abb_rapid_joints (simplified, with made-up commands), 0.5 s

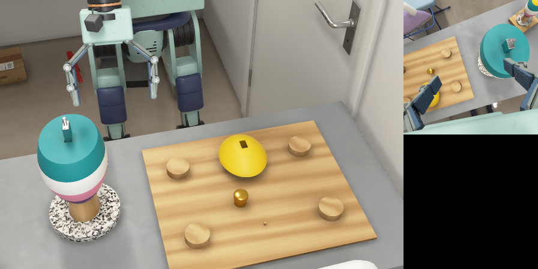R joints -28 24 -55 111 48 35 -50, 571 -138 291, 46 -5 -89, -8 -100 1, 138. Torso joints 429. Base. Camera 1441 -178 1065, -68 17 -71, 24 97 0
MoveAbsJ [-28.0,23.9,-54.6,111.2,48.0,35.4,-50.3], v10, fine, tool0;
g_MoveTo 138.0;
Set_torso [429.3];
Set_base [0.0,0.0,0.0];

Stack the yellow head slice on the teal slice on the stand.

MoveAbsJ [-40.9,32.6,-55.6,108.4,43.3,40.9,-33.6], v300, fine, tool0;
Set_torso [428.5];
